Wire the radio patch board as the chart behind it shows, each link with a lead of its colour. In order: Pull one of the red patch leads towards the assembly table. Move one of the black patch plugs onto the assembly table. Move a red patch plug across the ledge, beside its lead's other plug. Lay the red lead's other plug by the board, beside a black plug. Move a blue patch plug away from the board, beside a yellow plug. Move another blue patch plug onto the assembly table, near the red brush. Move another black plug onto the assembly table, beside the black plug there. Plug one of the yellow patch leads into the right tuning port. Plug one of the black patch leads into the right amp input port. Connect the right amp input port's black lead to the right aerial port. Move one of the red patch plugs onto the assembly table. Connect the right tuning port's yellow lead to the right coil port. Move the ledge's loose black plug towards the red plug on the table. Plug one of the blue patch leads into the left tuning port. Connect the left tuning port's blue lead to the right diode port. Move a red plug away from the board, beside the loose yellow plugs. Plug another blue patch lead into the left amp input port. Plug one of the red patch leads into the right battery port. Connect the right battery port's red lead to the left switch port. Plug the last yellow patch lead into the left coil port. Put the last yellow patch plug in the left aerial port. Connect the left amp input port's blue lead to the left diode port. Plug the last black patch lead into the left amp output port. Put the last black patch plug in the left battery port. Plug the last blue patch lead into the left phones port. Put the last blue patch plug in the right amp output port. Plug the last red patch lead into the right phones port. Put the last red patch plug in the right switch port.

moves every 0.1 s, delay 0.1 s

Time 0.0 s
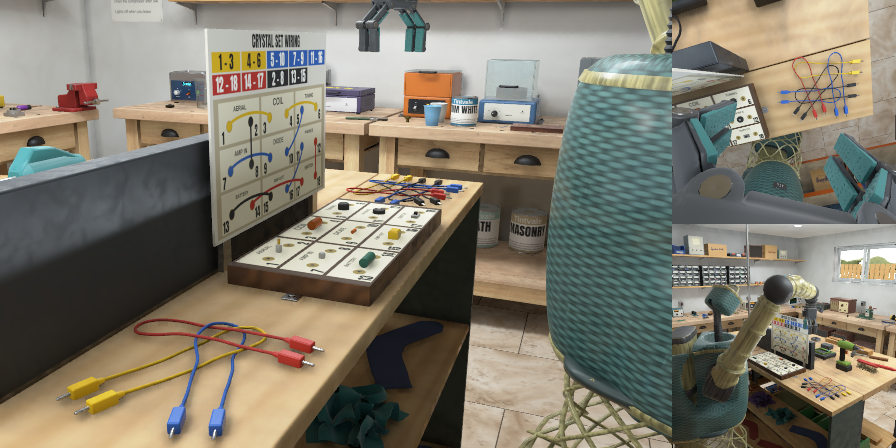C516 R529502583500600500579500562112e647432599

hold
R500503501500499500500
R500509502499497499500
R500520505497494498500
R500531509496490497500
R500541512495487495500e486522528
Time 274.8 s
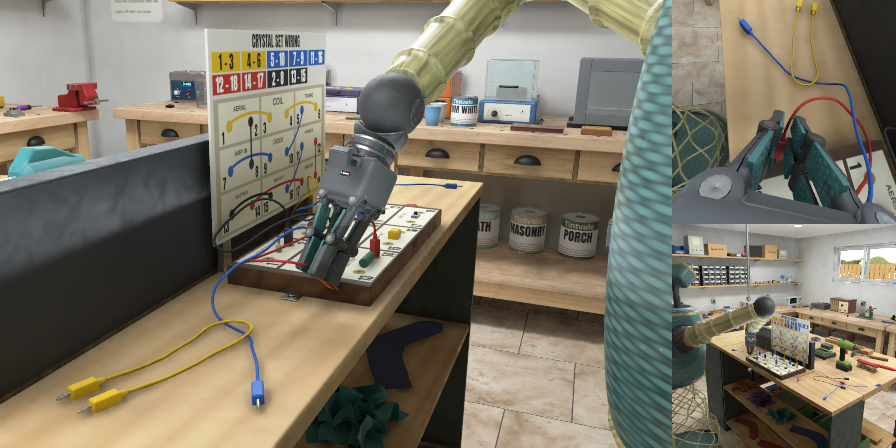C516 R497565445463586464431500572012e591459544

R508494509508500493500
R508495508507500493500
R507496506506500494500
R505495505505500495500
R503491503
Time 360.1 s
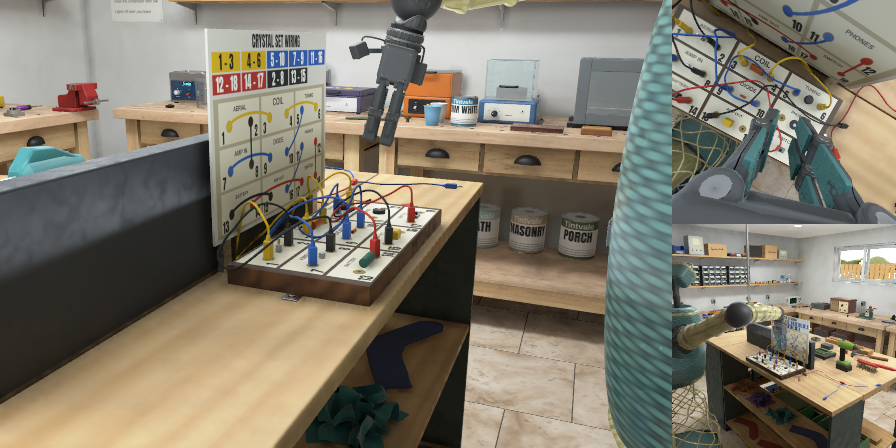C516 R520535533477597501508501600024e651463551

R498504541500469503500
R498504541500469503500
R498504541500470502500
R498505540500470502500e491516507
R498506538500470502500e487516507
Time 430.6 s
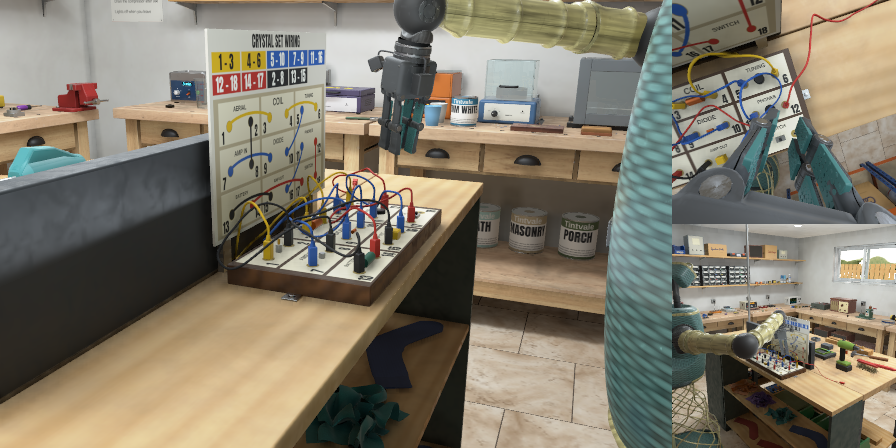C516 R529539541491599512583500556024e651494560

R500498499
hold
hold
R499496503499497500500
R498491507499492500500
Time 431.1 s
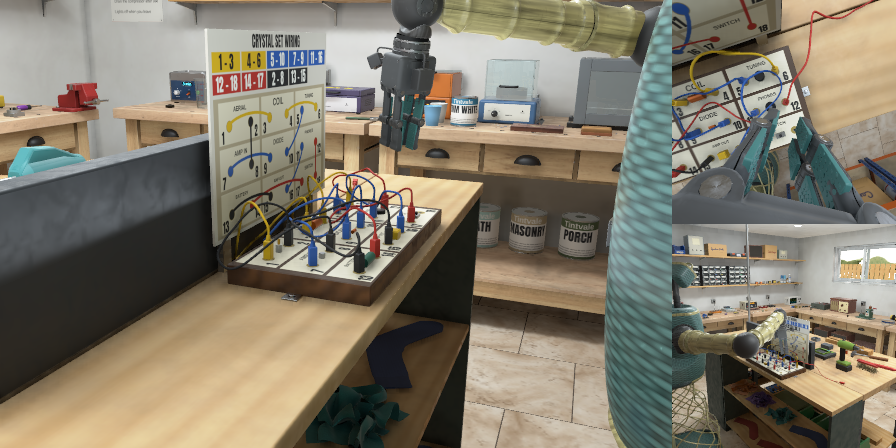C516 R529538541492599512583500556024e650494560

R497486514500486500500
R496484520500480499500
R494486529499475499500
R492490536499472499500e497503501
R492496542499470498500e494506502
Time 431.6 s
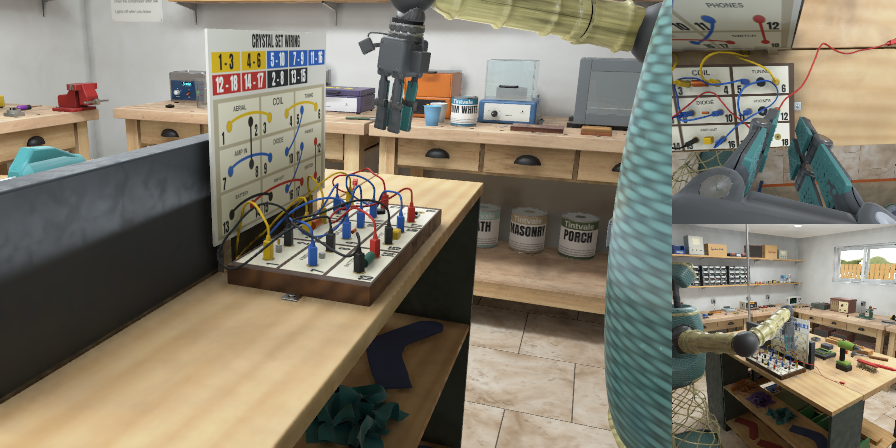C516 R526531554490599506554500584024e651493560

R492502544500469498500e492505502
R491506544500469499500e490504502
R491508543500470499500e488504502
R492511542501470499500e487504502
R492515541501470499500e483507503
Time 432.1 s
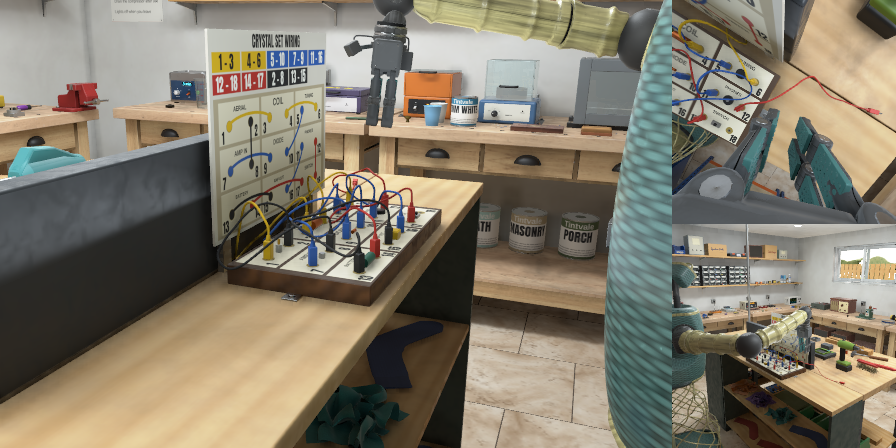C516 R522533575491600499506501600024e646495561

R492518541501469499500
R492520541502469499500
R492520541502470499500
R492520540502469498500e474507502
R492521540502469498500e475510501
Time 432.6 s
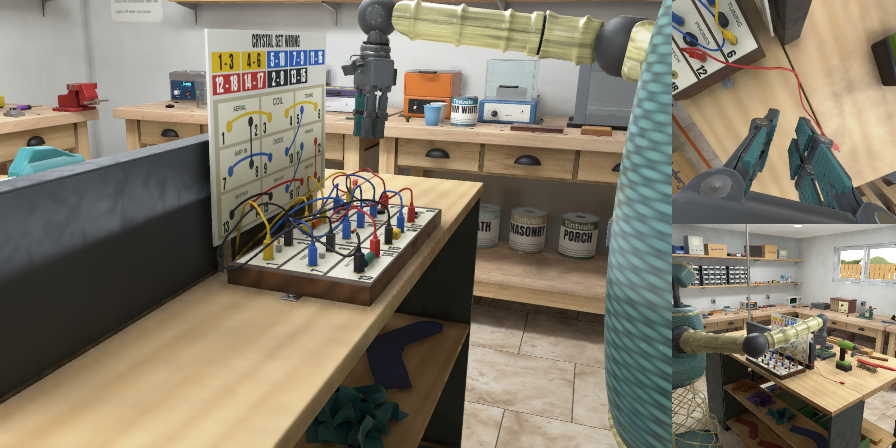C516 R518543598495600496452501588024e636498562

R491521541503469499500
R492520541503470499500
R492520539503470499500
R492522535503469500500e473509499
R493525531503469500500e475513499
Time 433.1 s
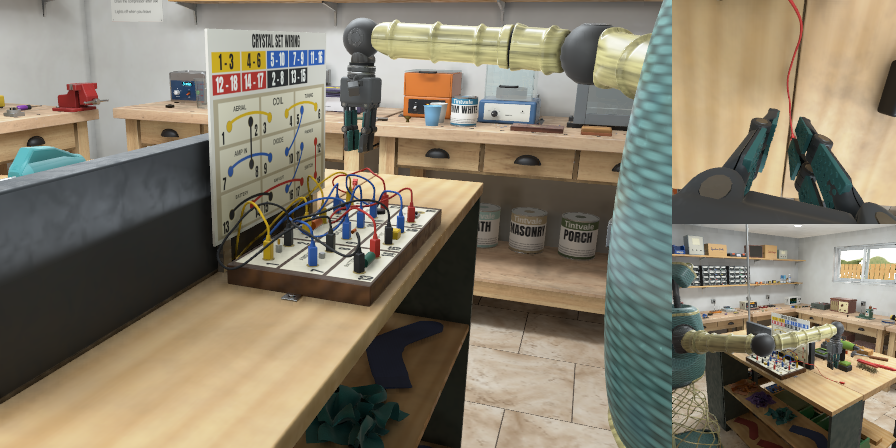C516 R514554620499600497412500547024e621501562

R496525524503473500500e482512499
R497523516502477500500e487511499
R497517509502484500500
R498511505502489500500
R499505502
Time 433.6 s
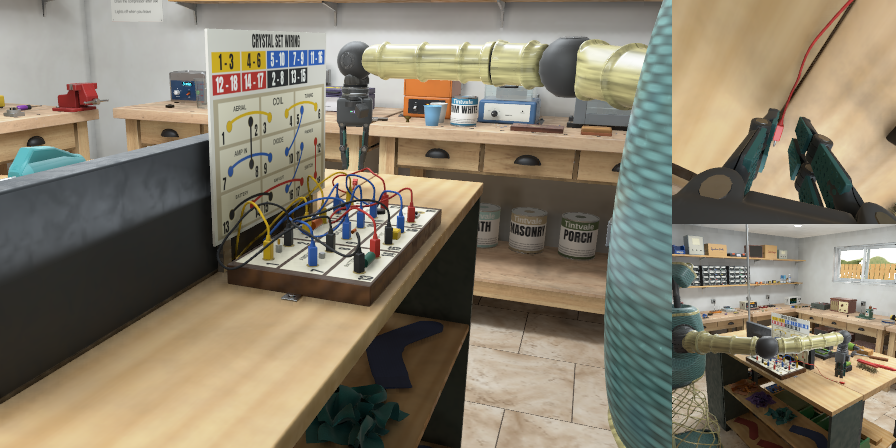C516 R512566630500600499400500506024e610508561

hold
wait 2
R500499499
hold
R501501499
R501505498500501500500
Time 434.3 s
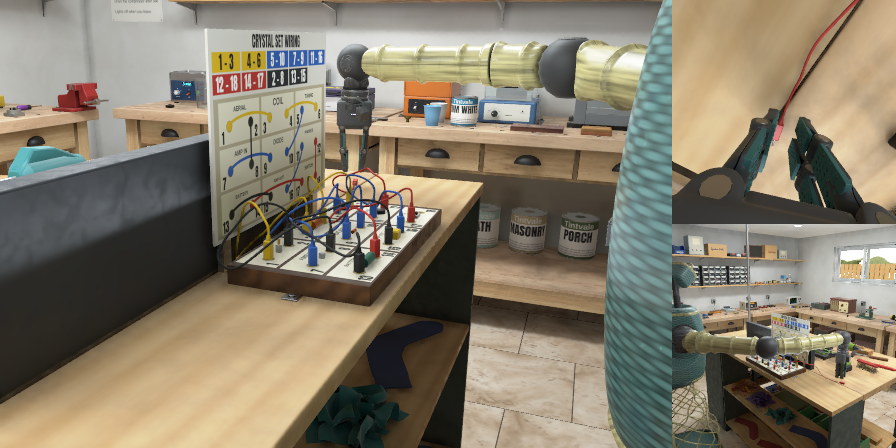C516 R512567630500600500400500505024e611508561

R502510498500503500500
R503514498500503500500
R503515498500502500500
R501514498
R500510499
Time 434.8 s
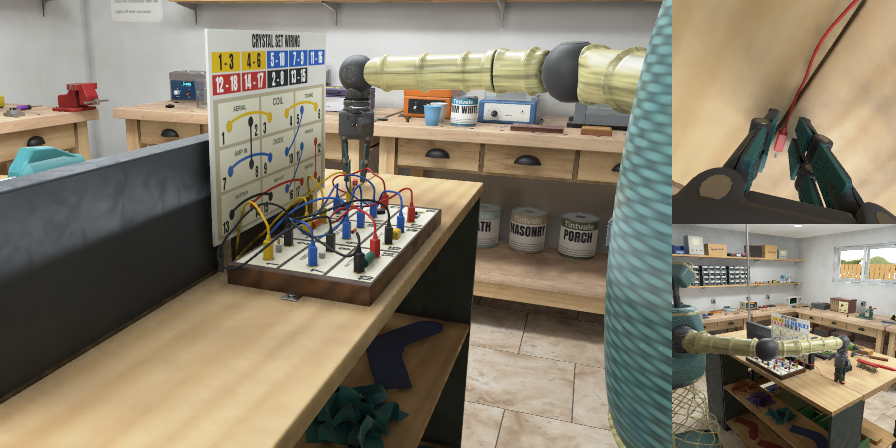C516 R513574630500600500400500509024e612510562

R499506499
R500502499
hold
R500499499500501500476
hold
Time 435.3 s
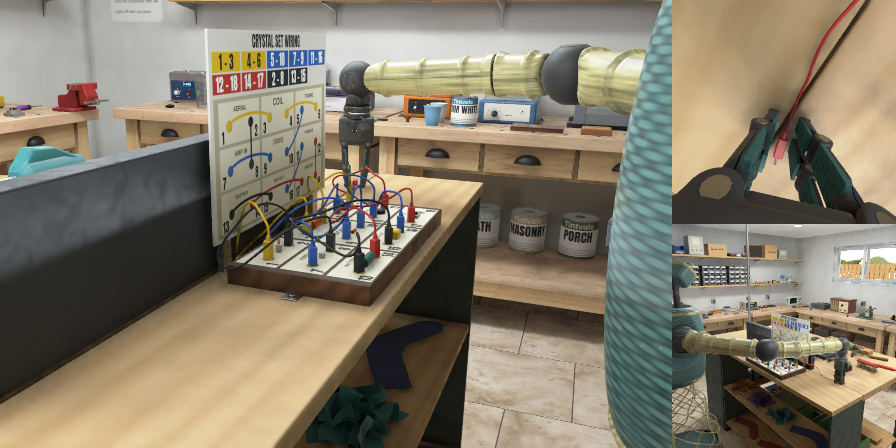C516 R513576630500600500400500509024e612511562

hold
hold
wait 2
R501494498
R503487495500501500500e507497501
R509478487500505500500e519493502
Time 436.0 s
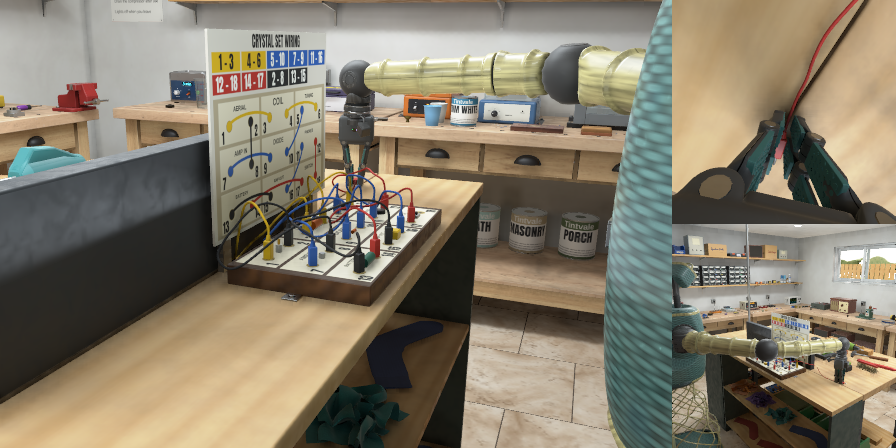C516 R513574629500600500401500510011e614510562

R515473477500509500500e530489503
R522473470500512500500e539490503
R525478466500513499500e542491501
R525487466499514500500e541497500
R525495465498515500500
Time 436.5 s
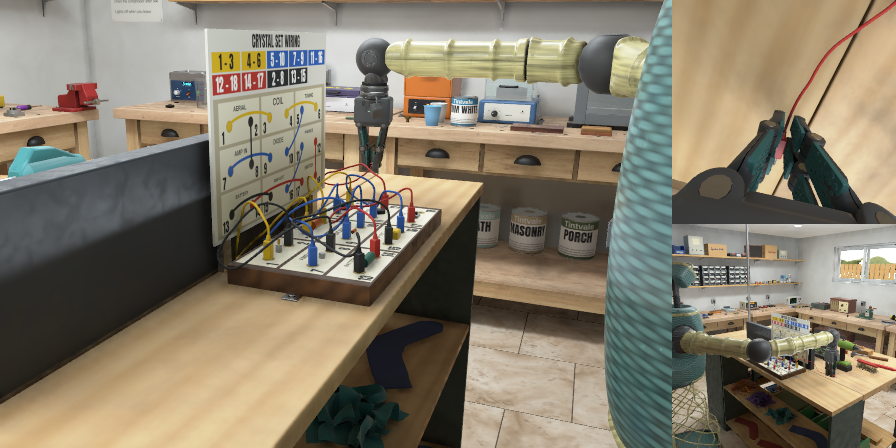C516 R524562614499600501405499531011e634506563

R526499464498516499500
R526500464499515499500
R525500464499515500500e535504496
R525501465499515500500
R523505468499515500500
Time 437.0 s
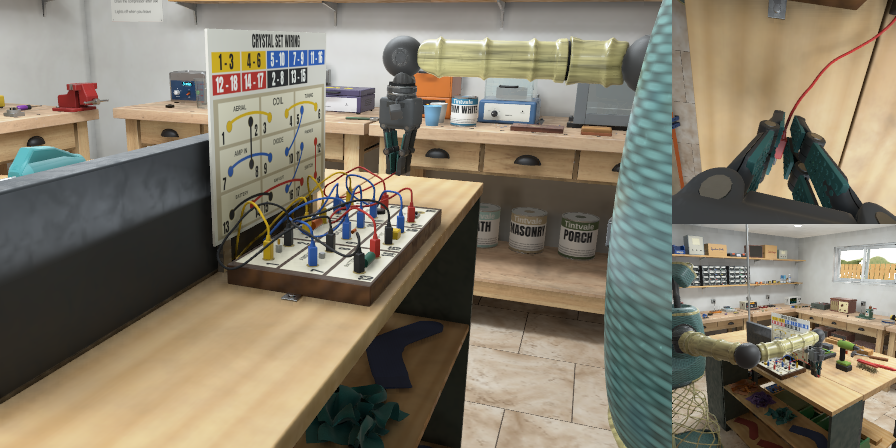C516 R537562597499600501416499554011e650506562

R519511473499515500500
R514518479499515499500
R511524485499514499506
R507524490500511500500
R504520494500507500500e505508499
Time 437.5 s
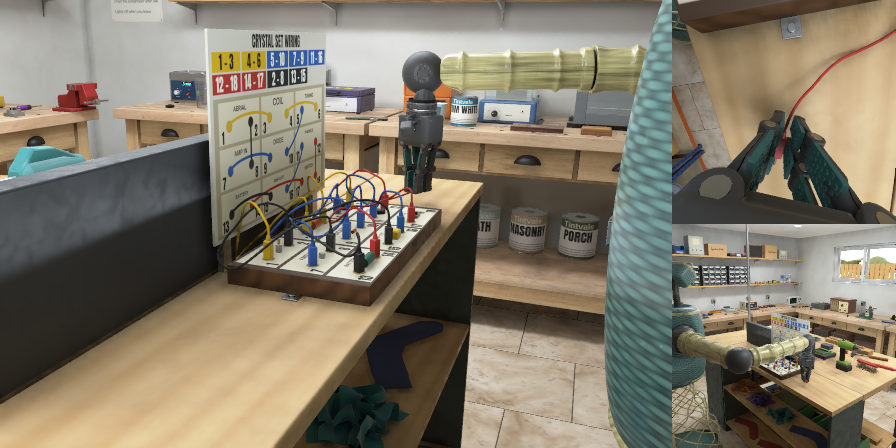C516 R545571586500600500433500574011e662508560

R501515496
R500511499
R500505500
hold
R500500500
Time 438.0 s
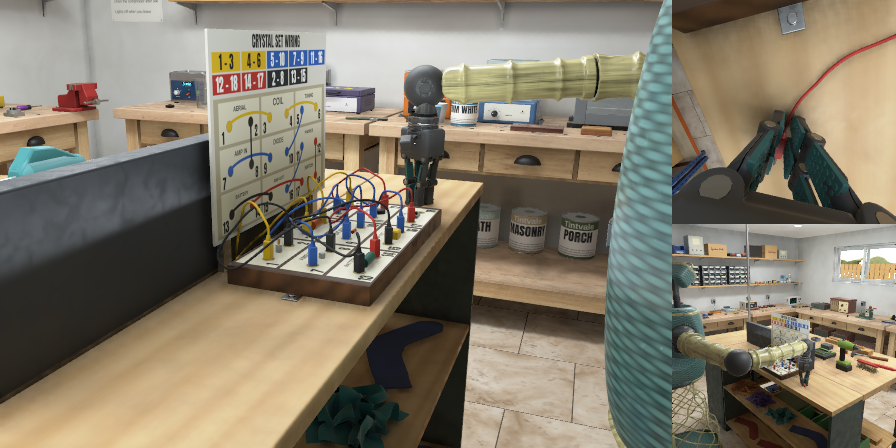C516 R546576585500600500436500577011e663510559

R500498500
hold
hold
R500498499
R500499499
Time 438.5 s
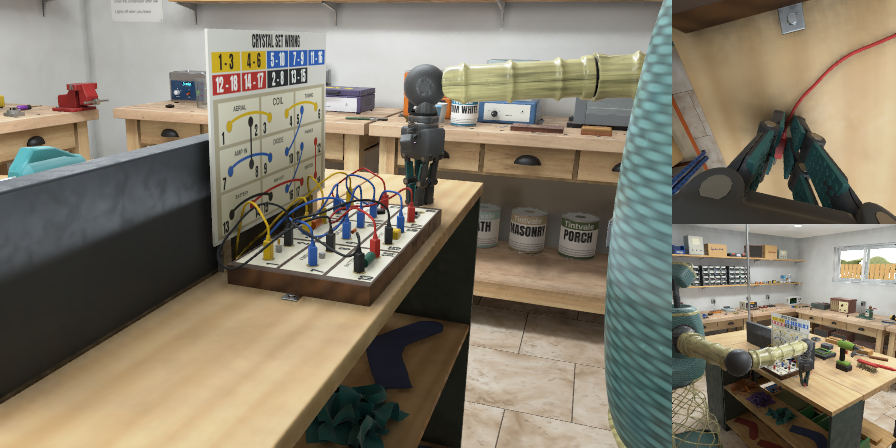C516 R546576585500600500436500577011e663510559

R500499499500500500490
R500495500500501500500
R499489502500502501500
R496482509499507502500
R492478518498513503500
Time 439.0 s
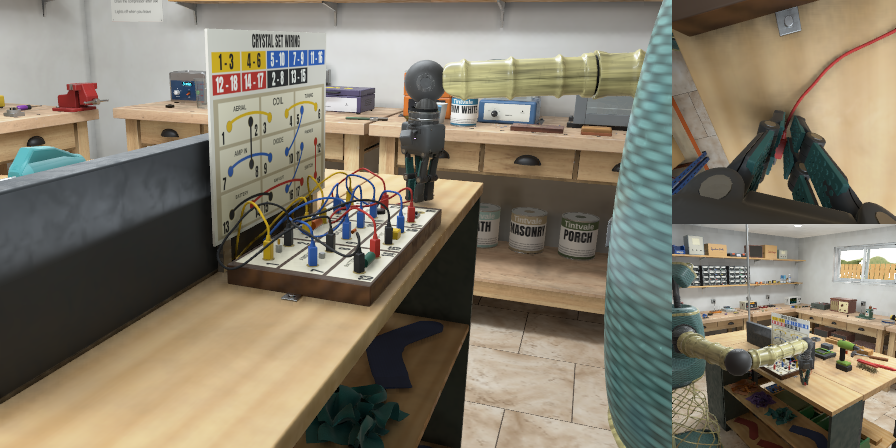C516 R546573586499600500438500579011e664510559

R488478529497519504500
R485479538497525506500e487499503
R483479543498528508500
R483480543499530508500
R485480539500530508500
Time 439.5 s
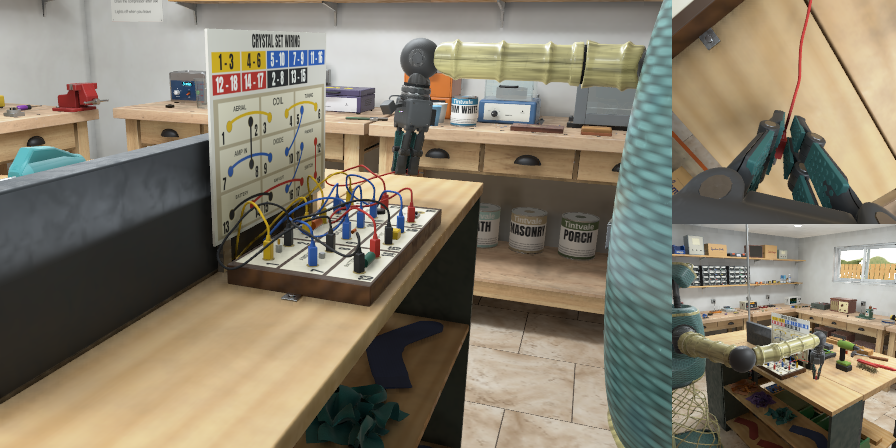C516 R539562605488599496476501597011e658508561

R489481531501529509500
R500485513502529509500e516503497
R511490492502530509500
R522495474503530508500
R527496462503529508500
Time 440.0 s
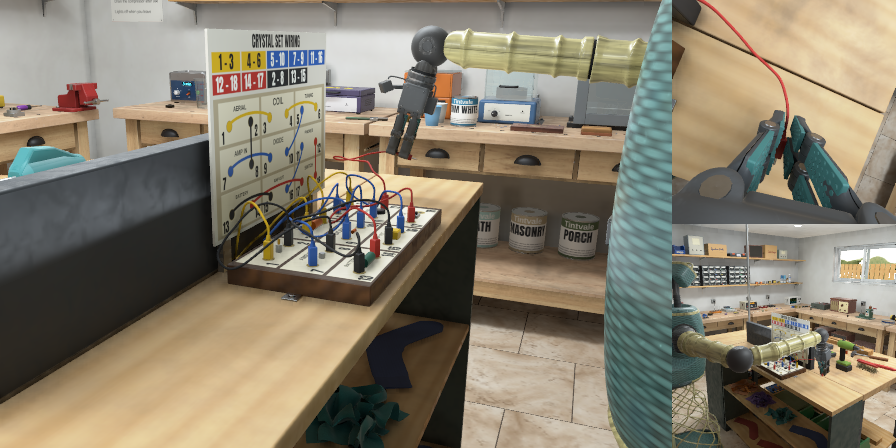C516 R540555610473596511536499593011e667507558

R528497458504528508500
R527498457504529507500
R521502458504529506500
R512506457505529505506
R500511456506529504500e497506502
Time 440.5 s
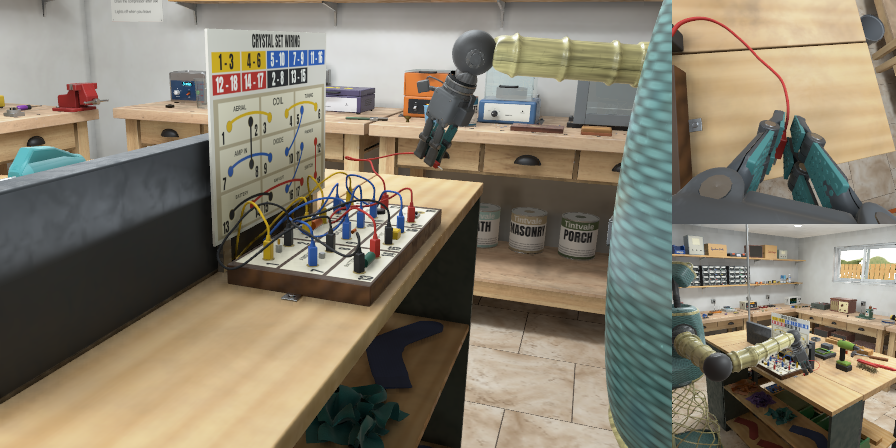C516 R552554590471590532575500566011e686509552

R492515455507530503500e480503509
R487518456507530503500e465501515
R486517458507528502500e457499517
R489518462506523501500
R492517470504517500500
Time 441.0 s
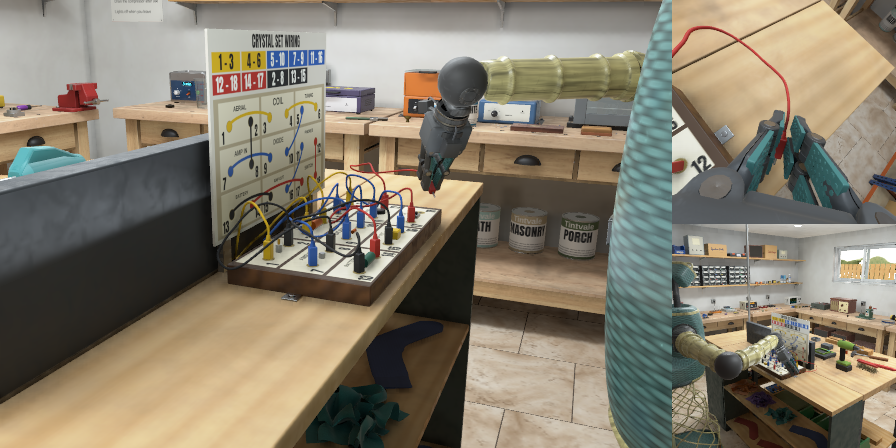C516 R548563567489583554598500519011e675510556

R496512480501510500500
R499507487
R500500489496500500500
R500494490493500500500
R500492490491500499500
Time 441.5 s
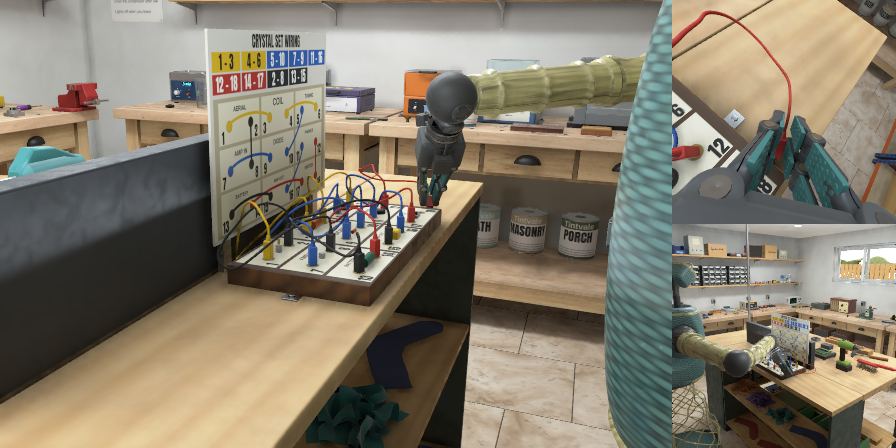C516 R547567559496583555600500507012e665510559

R499492487490500499500
R499493487490500500500
R500494488491500500500
R500494490492500500500
R499493493494500500500
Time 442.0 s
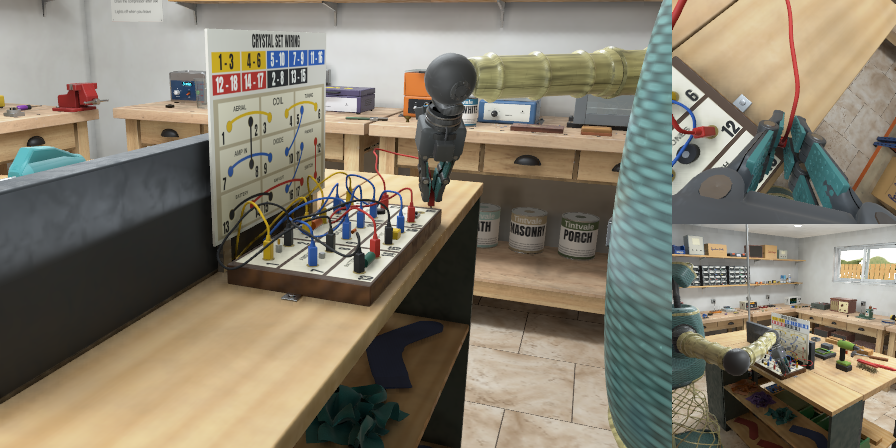C516 R547564553497592540600500507012e666509559

R498488496497498500500
R498481497499495500490
R495473494499489500500
R491471489500482500500e501496499
R487482483500476500500
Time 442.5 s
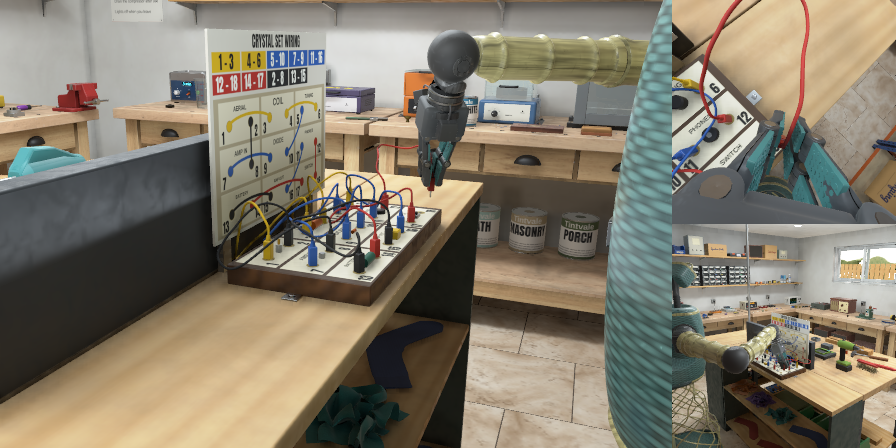C516 R546554551492593537598500519011e666506558

R486497479500473500500
R489510483500476500500
R493518489500483500500
R496517494500491500500
R499510498
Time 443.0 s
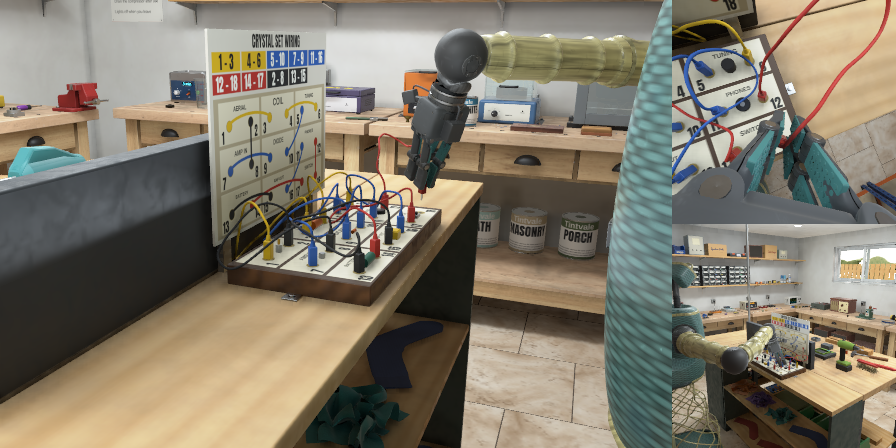C516 R540557543480593531583500555011e667507558

R500504499
hold
R500500500500500500500
hold
hold
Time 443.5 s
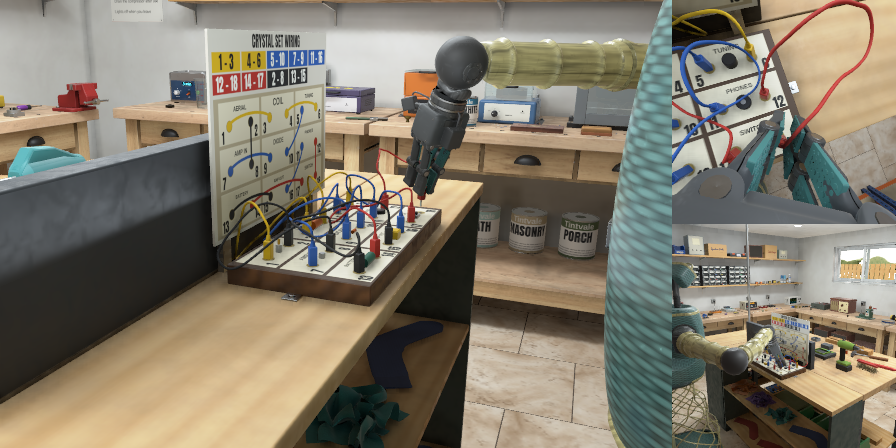C516 R540558543479593531583500556011e668507558

hold
R499503500496500499500
R498506501492500498500
R499506501493500498500
R500504500
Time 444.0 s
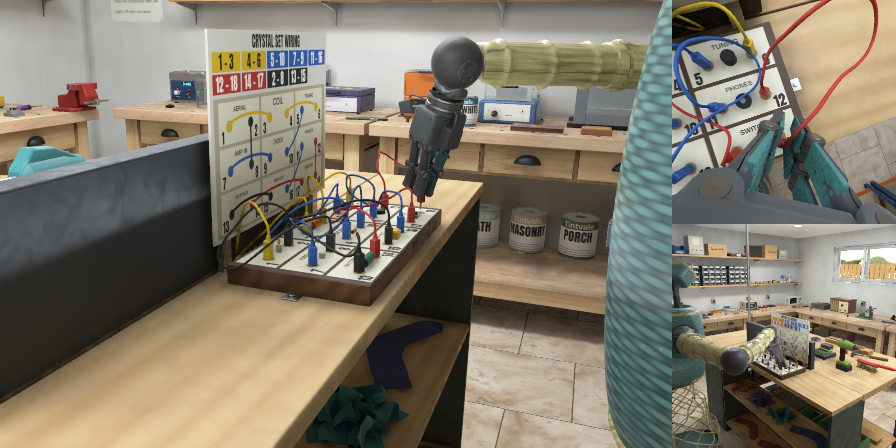C516 R540561543481595524583502556011e667508558

R500503498
R500504498
hold
hold
hold
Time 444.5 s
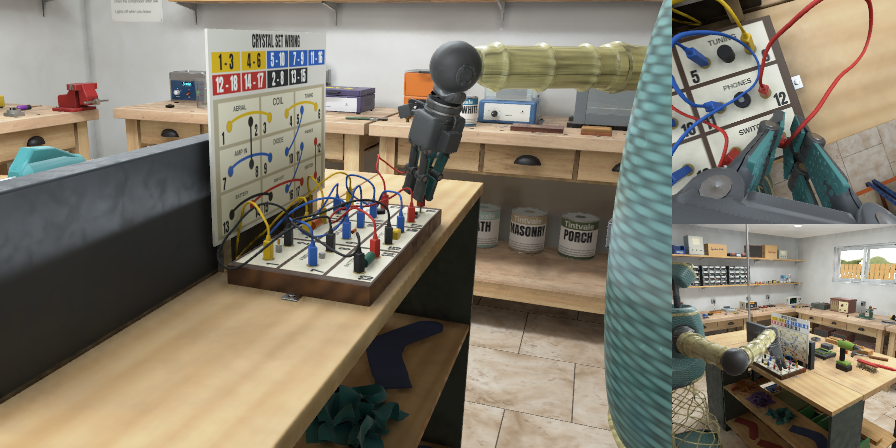C516 R540562543481595524583503556011e667508558

hold
R499503500
R499507500
R499509500
R499510500
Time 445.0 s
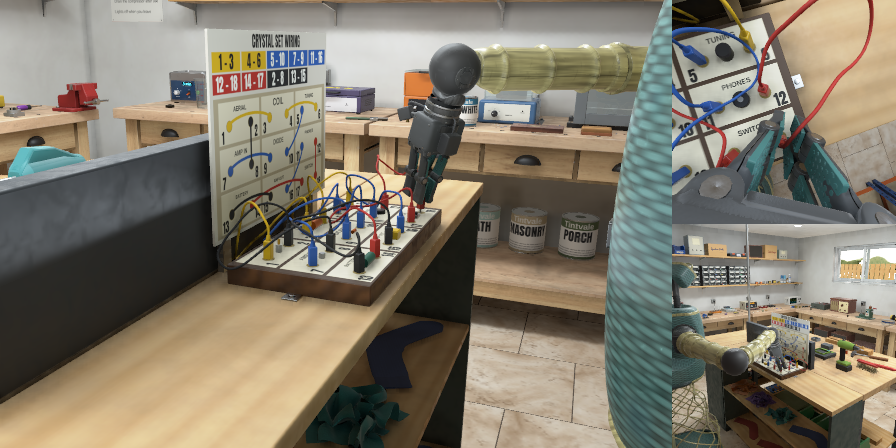C516 R540564543481595524583502556011e667508558

R499512500
R499515501
R499513501
R499510501
R499506500e499504500
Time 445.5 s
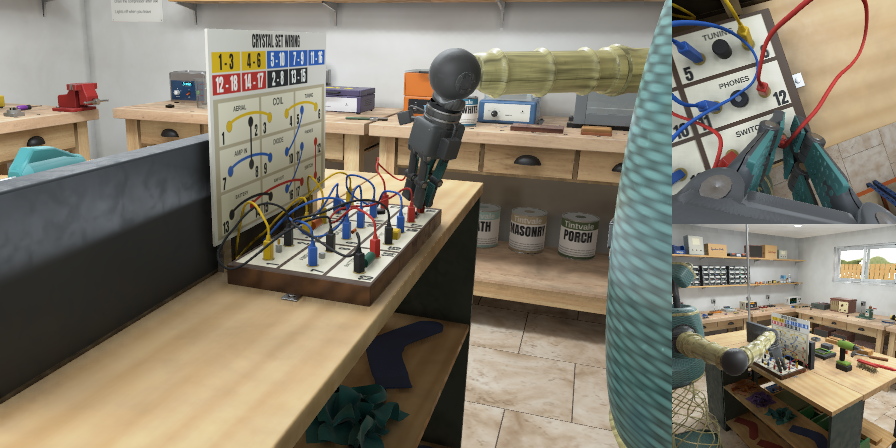C516 R540565543481595524583502556011e667508558

R500501500e501504500
R500499500
R500498499
hold
hold
R499498499500500500513
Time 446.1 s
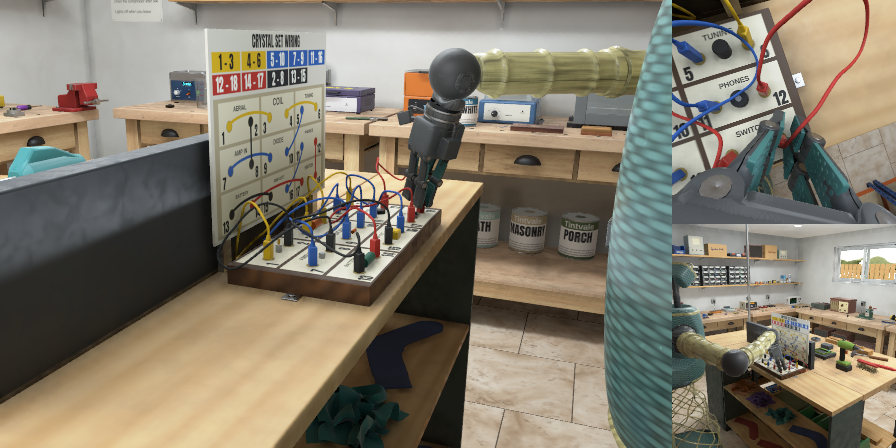C516 R540565543481595524583502556011e667509558

hold
hold
hold
R501498499
R502494498500500499500
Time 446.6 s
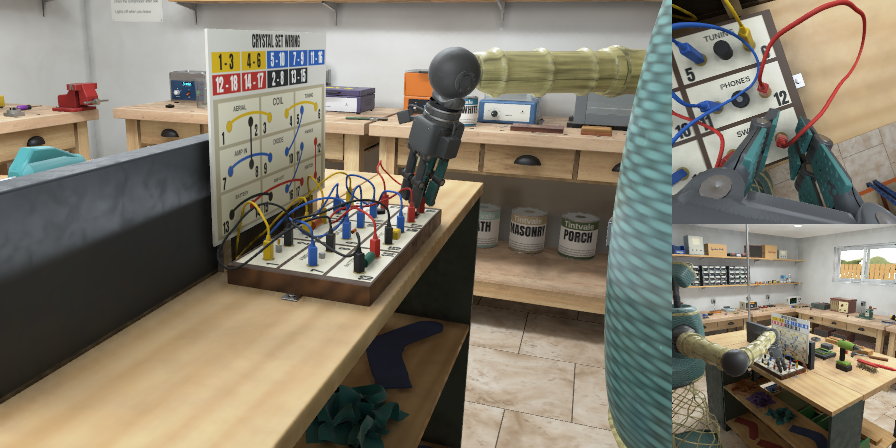C516 R540564543481595524583502556024e667509558

R505488494
R509482488500500498500
R515479483498500497500
R521477480496501496500
R524474482495501496500
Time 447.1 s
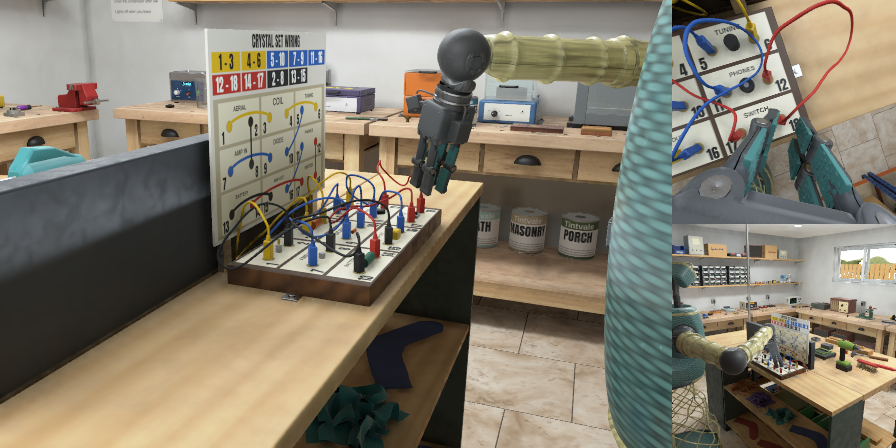C516 R545556538484596522583501556024e669507558

R524467489495500496500
R522461498494500496540e514496495
R518456506494500496540
R516454511494500495540
R514454513494500495530
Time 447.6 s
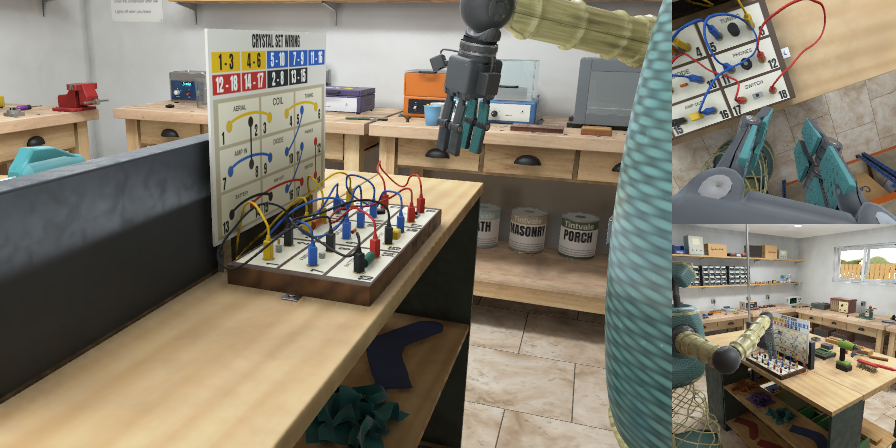C516 R557537536491599513583501555052e676504555

R511460511495500496500
R508471508496500497500
R505484505
R502493502
hold
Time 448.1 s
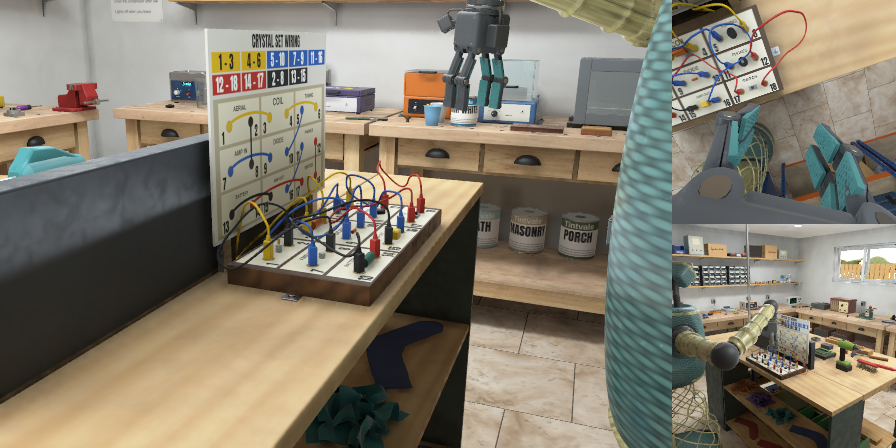C516 R562521540496600506583500556070e677499554

hold
R499500500
hold
hold
R499500500
hold
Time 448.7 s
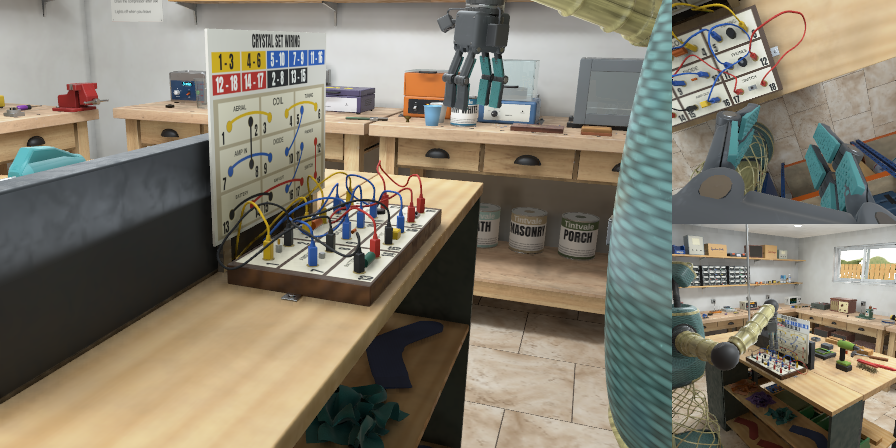C516 R561521541496600506583500556070e677499554

hold
hold
hold
hold
hold
